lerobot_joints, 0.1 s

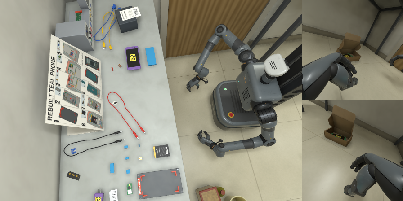R joints 53 80 -90 117 -135 29 -108, 403 -181 153, -19 23 -95, 98 13 -17, 54, tips 17 11 124, 27 82 125, 6 82 125, -16 82 121. L joints -27 26 6 111 91 -59 -10, 378 231 157, -7 -84 -53, -100 9 -1, 9, tips 17 -34 124, 25 -60 125, 6 -59 124, -14 -60 121. Torso joints 44. Base. Camera 786 501 1792, 2 -34 -94, -100 6 -4
{"right_j1.pos": 53.5, "right_j2.pos": 80.2, "right_j3.pos": -90.2, "right_j4.pos": 116.8, "right_j5.pos": -135.3, "right_j6.pos": 28.9, "right_j7.pos": -107.8, "right_grip.pos": 57, "right_thumb_x.pos": 17.0, "right_thumb_y.pos": 11.2, "right_thumb_z.pos": 124.0, "right_index_x.pos": 26.8, "right_index_y.pos": 82.2, "right_index_z.pos": 124.8, "right_middle_x.pos": 5.6, "right_middle_y.pos": 82.2, "right_middle_z.pos": 124.9, "right_ring_x.pos": -15.7, "right_ring_y.pos": 81.8, "right_ring_z.pos": 121.3, "left_j1.pos": -27.0, "left_j2.pos": 26.1, "left_j3.pos": 6.5, "left_j4.pos": 111.5, "left_j5.pos": 91.4, "left_j6.pos": -58.7, "left_j7.pos": -10.2, "left_grip.pos": 10, "left_thumb_x.pos": 16.7, "left_thumb_y.pos": -33.7, "left_thumb_z.pos": 123.5, "left_index_x.pos": 24.6, "left_index_y.pos": -59.8, "left_index_z.pos": 124.9, "left_middle_x.pos": 5.6, "left_middle_y.pos": -59.5, "left_middle_z.pos": 124.3, "left_ring_x.pos": -13.8, "left_ring_y.pos": -60.4, "left_ring_z.pos": 121.0, "t1.pos": 44.2, "forward.pos": 0.0, "left.pos": 0.0, "turn_left.pos": 0.0}

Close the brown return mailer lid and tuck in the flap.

{"right_j1.pos": 52.1, "right_j2.pos": 73.6, "right_j3.pos": -86.4, "right_j4.pos": 115.2, "right_j5.pos": -141.3, "right_j6.pos": 34.3, "right_j7.pos": -102.7, "right_grip.pos": 45, "right_thumb_x.pos": 16.9, "right_thumb_y.pos": 17.6, "right_thumb_z.pos": 124.0, "right_index_x.pos": 26.8, "right_index_y.pos": 77.4, "right_index_z.pos": 124.8, "right_middle_x.pos": 5.6, "right_middle_y.pos": 77.4, "right_middle_z.pos": 124.9, "right_ring_x.pos": -15.0, "right_ring_y.pos": 77.1, "right_ring_z.pos": 121.3, "left_j1.pos": -27.0, "left_j2.pos": 26.1, "left_j3.pos": 6.5, "left_j4.pos": 111.5, "left_j5.pos": 91.4, "left_j6.pos": -58.8, "left_j7.pos": -10.2, "left_grip.pos": 10, "left_thumb_x.pos": 16.8, "left_thumb_y.pos": -33.5, "left_thumb_z.pos": 123.6, "left_index_x.pos": 24.7, "left_index_y.pos": -59.7, "left_index_z.pos": 124.9, "left_middle_x.pos": 5.6, "left_middle_y.pos": -58.8, "left_middle_z.pos": 123.9, "left_ring_x.pos": -14.2, "left_ring_y.pos": -60.8, "left_ring_z.pos": 121.1, "t1.pos": 44.1, "forward.pos": 0.2, "left.pos": 0.0, "turn_left.pos": 0.0}
